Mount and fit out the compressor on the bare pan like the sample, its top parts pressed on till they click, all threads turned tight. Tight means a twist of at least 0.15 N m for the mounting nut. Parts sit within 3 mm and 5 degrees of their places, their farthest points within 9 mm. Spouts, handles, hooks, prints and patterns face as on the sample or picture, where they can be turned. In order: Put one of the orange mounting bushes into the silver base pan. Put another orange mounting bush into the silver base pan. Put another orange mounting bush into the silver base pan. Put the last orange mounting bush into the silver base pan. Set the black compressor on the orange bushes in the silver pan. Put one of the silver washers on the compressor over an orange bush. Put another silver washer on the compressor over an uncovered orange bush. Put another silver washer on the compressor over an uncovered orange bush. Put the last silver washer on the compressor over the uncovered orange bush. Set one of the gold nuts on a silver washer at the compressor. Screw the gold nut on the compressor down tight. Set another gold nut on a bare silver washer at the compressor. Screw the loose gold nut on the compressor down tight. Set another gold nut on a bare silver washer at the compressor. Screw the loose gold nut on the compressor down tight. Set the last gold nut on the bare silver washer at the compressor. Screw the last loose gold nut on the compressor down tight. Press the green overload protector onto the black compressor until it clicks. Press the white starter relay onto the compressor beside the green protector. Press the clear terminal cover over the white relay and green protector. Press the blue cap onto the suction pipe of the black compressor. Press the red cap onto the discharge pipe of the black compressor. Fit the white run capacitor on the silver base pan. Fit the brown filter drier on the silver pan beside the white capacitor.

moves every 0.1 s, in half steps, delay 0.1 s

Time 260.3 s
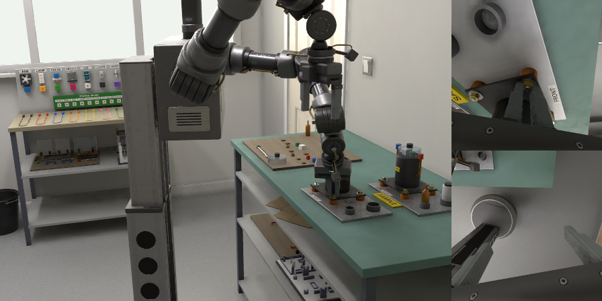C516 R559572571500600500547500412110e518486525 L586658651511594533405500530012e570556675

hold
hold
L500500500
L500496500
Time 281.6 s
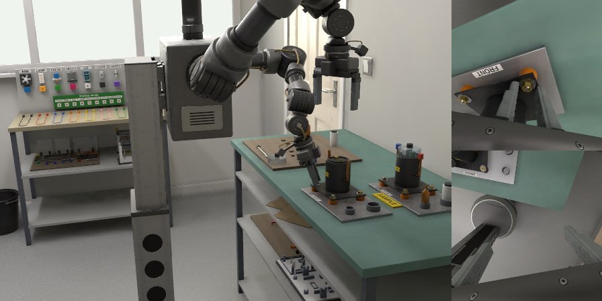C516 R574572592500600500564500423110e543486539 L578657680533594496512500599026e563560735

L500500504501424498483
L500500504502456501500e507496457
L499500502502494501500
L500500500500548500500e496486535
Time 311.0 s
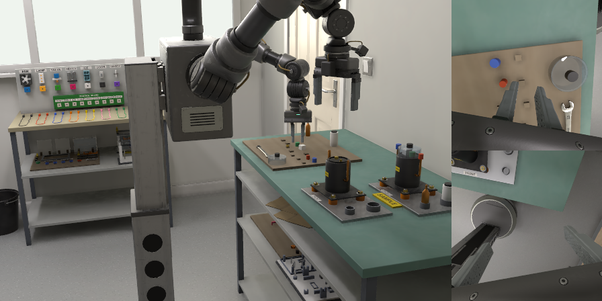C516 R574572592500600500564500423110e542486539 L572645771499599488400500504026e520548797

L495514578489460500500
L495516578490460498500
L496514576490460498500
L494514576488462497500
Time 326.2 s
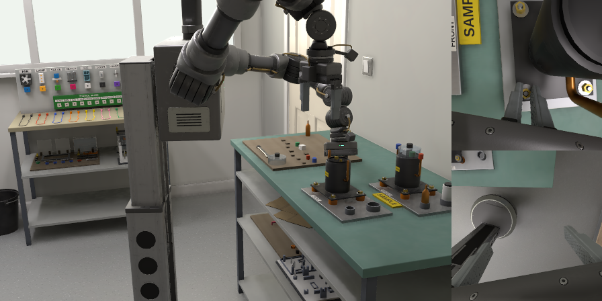C516 R559572571500600500547500412110e518486525 L601657686500594465400500499013e568566756

L498500499500502500506
hold
hold
L496502500500546500500
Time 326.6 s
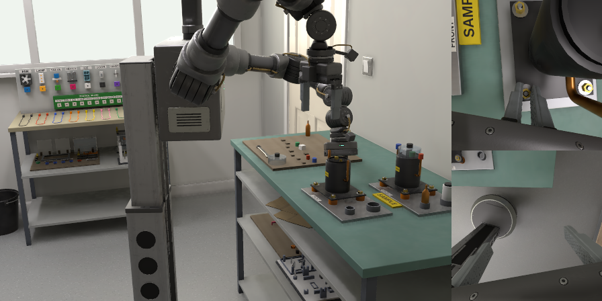C516 R559572571500600500547500412110e518486525 L601657686500594466400500500013e568566756

L493502501500592500500
L493502501500618500500
L492502503501614498500
L494502504501602498500e533464403
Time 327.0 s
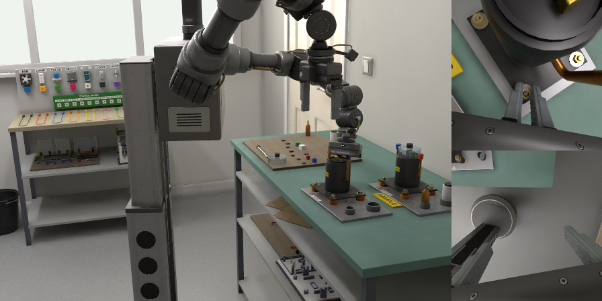C516 R559572571500600500547500412110e518486525 L600657687478594473423500564013e574561741

L495502502501582498514
L497500503500550500500
L497502501500514500500
L500502500500460500500
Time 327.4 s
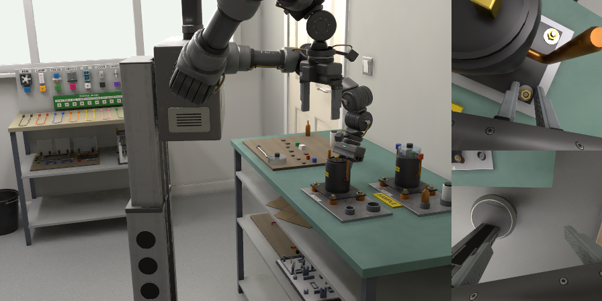C516 R559572570500600500547500412110e518486525 L599657687470594483452500588027e577557730

L503502497501414498500
L505500498500388500500
L506498501500384500500e459534602
L505498498500398500500
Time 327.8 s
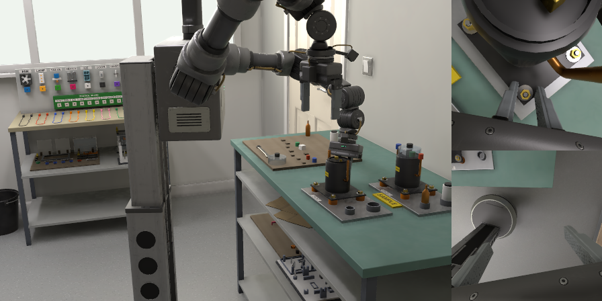C516 R559572571500600500547500412110e518486525 L600657687487594469408500539027e571564748

L503498497500418500483
L503498497498450499500
L503500499498484499500
L496500500499540502500
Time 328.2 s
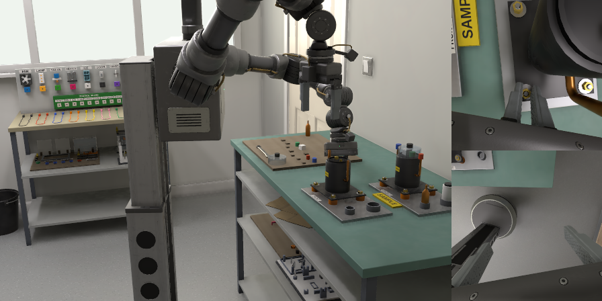C516 R559572570500600500547500412110e518486525 L601657686500594466400501501013e567567756

L494502499500588500500e532468442
L493502501500614500497
L492502503500618500497
L494502504500602500497
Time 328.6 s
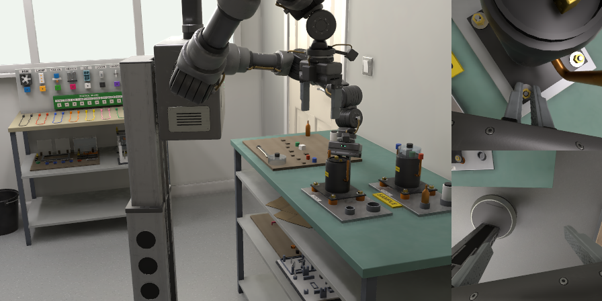C516 R559572571500600500547500412110e518486525 L600657687478594473423500564013e574561741

L495500502501582498513
L497500503501548498500
L497500501501516498500
L499502497500460500500
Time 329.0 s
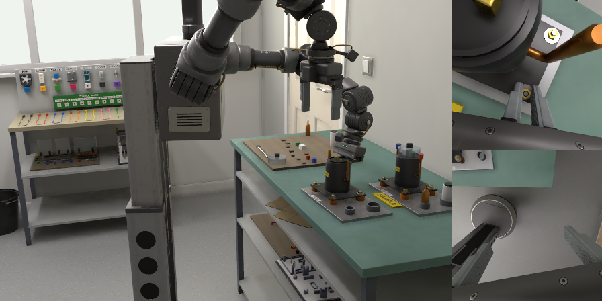C516 R559572571500600500547500412110e518486525 L599657687470594484453500588026e577557730

L502502496500412500500
L504502500500386500500e464532611
L506498501498384499500
L505498498498398499500
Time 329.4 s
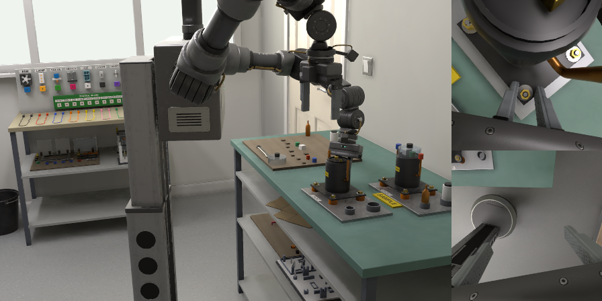C516 R559572571500600500547500412110e518486525 L600657687487594469408500539026e571563748

L503498497500418500483
L503498497500450500500
L503500499500484500500
L498502499500540500500
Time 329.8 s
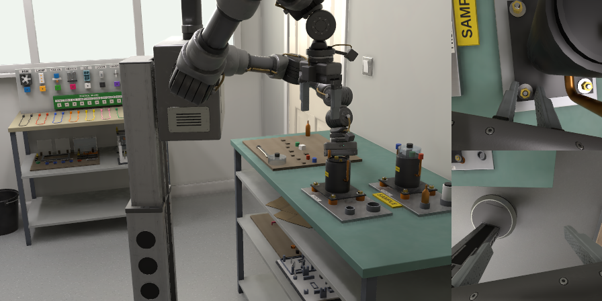C516 R559572570500600500547500412110e518486525 L601657686500594466400501501026e567567756

L493502501500588500500
L495500502500614500500e543456414
L493500501501616503500
L494498504502602501500
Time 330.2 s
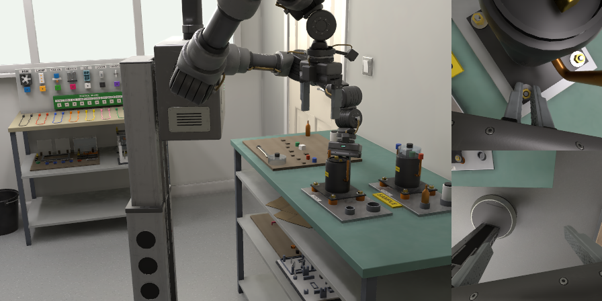C516 R559572571500600500547500412110e518486525 L600657687478594473423500564013e574560741

L495498502500582500514
L497498503501550498500
L497498501501516498500
L500500500500460500500
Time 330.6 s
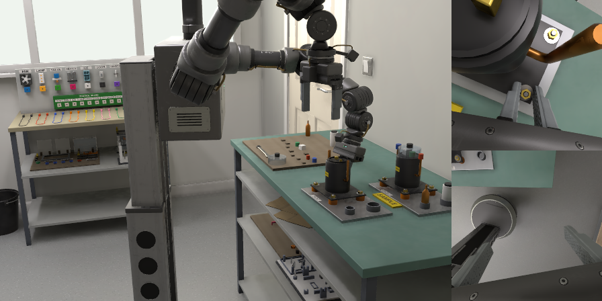C516 R559572571500600500547500412110e518486525 L599657687470594484453500588027e577557730

L502502496500412500500
L505502498500386500500
L507500499498382499500e460538603
L504498500498398499500
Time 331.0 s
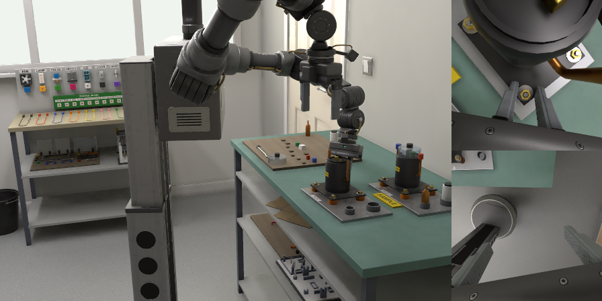C516 R559572571500600500547500412110e518486525 L600657686487594469408500539027e571564748

L503498497498418499483
L502498496500450500500
L503500499500476500500
hold
